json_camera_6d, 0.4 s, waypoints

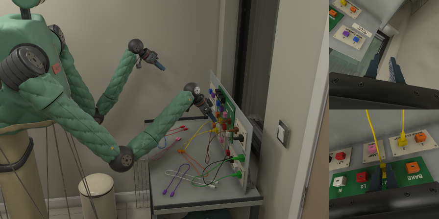R 261 51 1712, 59 70 41, -11 -43 90, 11. L -15 -247 1928, 72 54 43, -39 -20 90, 24. Base. Camera 983, -2 -90 -44
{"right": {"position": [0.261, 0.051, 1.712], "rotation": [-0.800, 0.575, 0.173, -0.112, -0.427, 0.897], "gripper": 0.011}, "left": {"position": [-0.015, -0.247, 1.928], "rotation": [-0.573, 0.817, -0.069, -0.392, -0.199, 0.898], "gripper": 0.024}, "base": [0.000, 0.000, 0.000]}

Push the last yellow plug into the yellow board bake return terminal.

{"right": {"position": [0.271, 0.051, 1.712], "rotation": [-0.796, 0.575, 0.186, -0.104, -0.434, 0.895], "gripper": 0.000}, "left": {"position": [-0.016, -0.248, 1.928], "rotation": [-0.583, 0.810, -0.064, -0.383, -0.205, 0.901], "gripper": 0.024}, "base": [0.000, 0.000, -0.001]}
